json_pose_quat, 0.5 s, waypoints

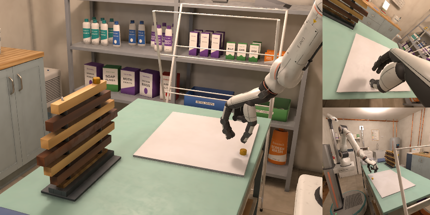R 400 -368 97, 2 0 -100, 93 -36 2, 32, tips 21 40 176, 34 93 178, 9 94 178, -14 57 94, -30 56 85. Base. Camera 220 930 664, 32 -88 -34, -94 -35 2
{"arm": {"position": [0.400, -0.368, 0.097], "rotation": [0.004, 0.826, 0.564, 0.010], "gripper": 0.032, "thumb": [0.021, 0.040, 0.176], "index": [0.034, 0.093, 0.178], "middle": [0.009, 0.094, 0.178], "ring": [-0.014, 0.057, 0.094], "little": [-0.030, 0.056, 0.085]}, "base": [0.000, 0.000, 0.000]}

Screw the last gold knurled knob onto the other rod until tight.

{"arm": {"position": [0.360, -0.403, 0.068], "rotation": [0.001, 0.832, 0.555, 0.002], "thumb": [0.021, 0.040, 0.177], "ring": [-0.015, 0.058, 0.093], "little": [-0.031, 0.056, 0.084]}}
